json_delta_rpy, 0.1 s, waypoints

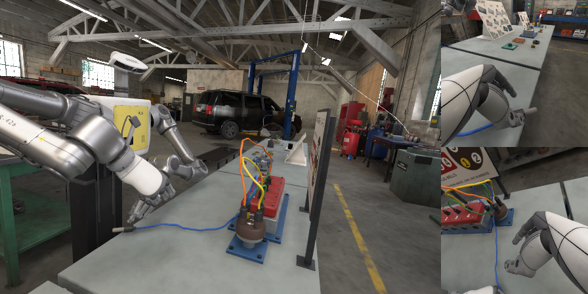R 524 -319 224, -24 76 -60, 91 -5 -42, 22, tips 14 24 134, 17 78 135, 7 47 80, -11 43 71. L 351 -254 61, -44 -38 -81, -65 76 0, 23, tips 14 -24 134, 17 -79 135, 6 -47 80, -11 -43 71. Base. Camera 871 -805 461, -34 92 -18, 93 36 8

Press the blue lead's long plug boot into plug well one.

{"right": {"position": {"x": -0.9, "y": 0.0, "z": 0.6}, "rotation": {"roll": 0.7, "pitch": 0.4, "yaw": 0.0}, "grip": 0.22, "thumb": {"thumb_x": 0.3, "thumb_y": 0.0, "thumb_z": 0.0}, "index": {"index_x": -0.1, "index_y": -0.4, "index_z": -0.1}, "middle": {"middle_x": -0.2, "middle_y": 0.5, "middle_z": -0.4}, "ring": {"ring_x": 0.0, "ring_y": 0.4, "ring_z": -0.9}}, "left": {"position": {"x": 0.0, "y": 0.2, "z": -5.6}, "rotation": {"roll": 0.1, "pitch": 0.2, "yaw": 0.3}, "thumb": {"thumb_x": -0.5, "thumb_y": 0.6, "thumb_z": -0.2}, "index": {"index_x": -0.2, "index_y": 0.2, "index_z": 0.1}, "middle": {"middle_x": -0.1, "middle_y": -0.1, "middle_z": 0.2}, "ring": {"ring_x": 0.0, "ring_y": -0.1, "ring_z": -0.3}}, "base": {"forward": 0.2, "left": -0.3, "turn_left": 0.0}}
